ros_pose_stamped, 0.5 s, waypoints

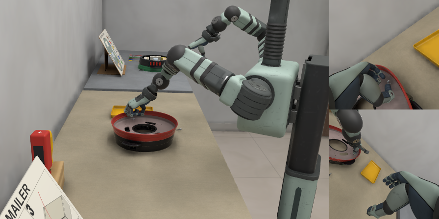R 431 -287 278, 1 0 -100, 97 26 0, 70, tips 12 -2 104, 17 81 106, 3 81 105, -11 81 102. L 589 -15 62, 14 -16 -98, -76 -65 0, 9, tips 15 -24 90, 15 -55 91, 6 -36 62, -9 -34 55. Base. Camera -103 1272 611, 37 -87 -33, -91 -41 5
right_pose: {position: {x: 0.4306, y: -0.2870, z: 0.2778}, orientation: {x: 0.609, y: 0.793, z: 0.001, w: 0.002}}
right_gripper: {position: 0.0700}
right_thumb: {thumb_x: 0.0125, thumb_y: -0.0018, thumb_z: 0.1041}
right_index: {index_x: 0.0174, index_y: 0.0805, index_z: 0.1055}
right_middle: {middle_x: 0.0035, middle_y: 0.0810, middle_z: 0.1052}
right_ring: {ring_x: -0.0108, ring_y: 0.0810, ring_z: 0.1022}
left_pose: {position: {x: 0.5890, y: -0.0153, z: 0.0621}, orientation: {x: 0.904, y: -0.413, z: 0.096, w: 0.044}}
left_gripper: {position: 0.0092}
left_thumb: {thumb_x: 0.0147, thumb_y: -0.0238, thumb_z: 0.0901}
left_index: {index_x: 0.0146, index_y: -0.0549, index_z: 0.0913}
left_middle: {middle_x: 0.0056, middle_y: -0.0364, middle_z: 0.0622}
left_ring: {ring_x: -0.0085, ring_y: -0.0338, ring_z: 0.0551}
base: {forward: 0.0000, left: 0.0000, turn_left: 0.000}

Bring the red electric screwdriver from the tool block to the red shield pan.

right_pose: {position: {x: 0.4310, y: -0.2869, z: 0.2776}, orientation: {x: 0.609, y: 0.793, z: 0.001, w: 0.002}}
right_thumb: {thumb_x: 0.0126, thumb_y: -0.0018, thumb_z: 0.1041}
right_index: {index_x: 0.0175, index_y: 0.0812, index_z: 0.1054}
right_middle: {middle_x: 0.0035, middle_y: 0.0815, middle_z: 0.1052}
right_ring: {ring_x: -0.0108, ring_y: 0.0808, ring_z: 0.1022}
left_pose: {position: {x: 0.5924, y: -0.0137, z: 0.0508}, orientation: {x: 0.904, y: -0.413, z: 0.097, w: 0.044}}
left_gripper: {position: 0.0098}
left_thumb: {thumb_x: 0.0146, thumb_y: -0.0235, thumb_z: 0.0903}
left_index: {index_x: 0.0147, index_y: -0.0544, index_z: 0.0913}
left_middle: {middle_x: 0.0056, middle_y: -0.0364, middle_z: 0.0624}
left_ring: {ring_x: -0.0085, ring_y: -0.0338, ring_z: 0.0552}
base: {forward: -0.0001, left: 0.0000, turn_left: 0.000}
